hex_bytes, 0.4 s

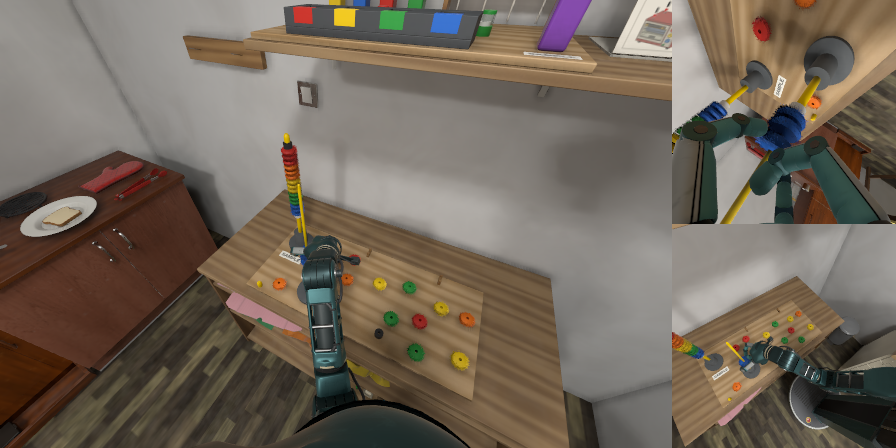R -75 598 465, -37 77 52, -60 22 -76, 48, tips 0 -30 141, -19 -11 99, -39 23 153. Base. Head 23 45. Camera 831, 0 70 71, 100 0 0

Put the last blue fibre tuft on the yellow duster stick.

81F810829813806820C74800800800800800800800800800800800800800800
